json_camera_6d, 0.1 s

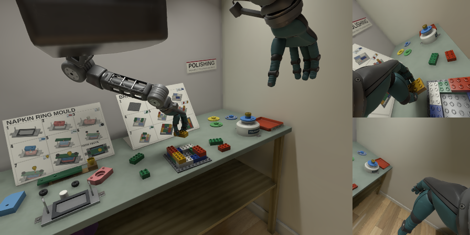R 267 -95 445, 9 94 32, 86 -24 45, 96, tips 15 -12 123, 21 106 124, 4 106 125, -13 107 122. L 20 65 872, 10 94 31, -59 31 -75, 27, tips 15 -26 124, 23 -67 125, 6 -67 125, -10 -42 57. Base. Camera 430, -9 -94 -32
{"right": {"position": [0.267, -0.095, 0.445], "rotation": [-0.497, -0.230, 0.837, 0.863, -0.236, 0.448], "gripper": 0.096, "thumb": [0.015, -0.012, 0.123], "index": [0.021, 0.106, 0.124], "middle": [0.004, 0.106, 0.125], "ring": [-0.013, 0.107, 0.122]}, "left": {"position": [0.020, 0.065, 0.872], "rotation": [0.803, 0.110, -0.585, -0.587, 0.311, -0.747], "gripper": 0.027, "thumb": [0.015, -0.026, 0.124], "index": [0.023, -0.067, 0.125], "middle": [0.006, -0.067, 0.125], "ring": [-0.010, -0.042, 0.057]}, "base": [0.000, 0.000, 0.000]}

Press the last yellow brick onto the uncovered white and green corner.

{"right": {"position": [0.267, -0.095, 0.445], "rotation": [-0.497, -0.231, 0.836, 0.863, -0.236, 0.448], "gripper": 0.096, "thumb": [0.015, -0.012, 0.123], "index": [0.021, 0.106, 0.124], "middle": [0.004, 0.106, 0.125], "ring": [-0.013, 0.107, 0.122]}, "left": {"position": [0.037, 0.067, 0.856], "rotation": [0.689, 0.163, -0.706, -0.718, 0.287, -0.635], "gripper": 0.012, "thumb": [0.016, -0.042, 0.120], "index": [0.022, -0.061, 0.123], "middle": [0.006, -0.059, 0.122], "ring": [-0.010, -0.043, 0.056]}, "base": [0.000, 0.000, 0.000]}
